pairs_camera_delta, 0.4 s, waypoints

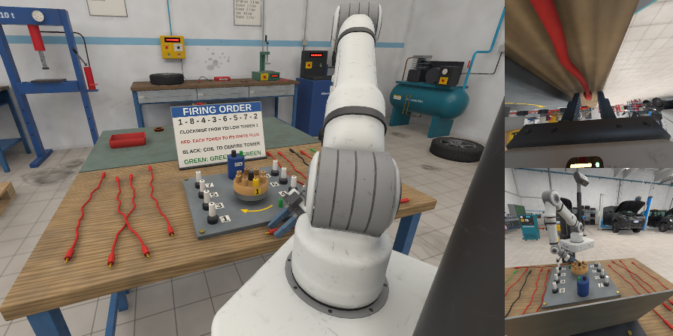R 67 175 742, -74 67 0, 34 38 -86, 32. Base. Camera 475, 0 -91 -40

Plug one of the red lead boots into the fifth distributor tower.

position x=+0 y=+0 z=+0 rotation rx=+0.0 ry=+0.5 rz=+0.2 grip=-30 | base forward=+0 left=+0 turn_left=+0.0
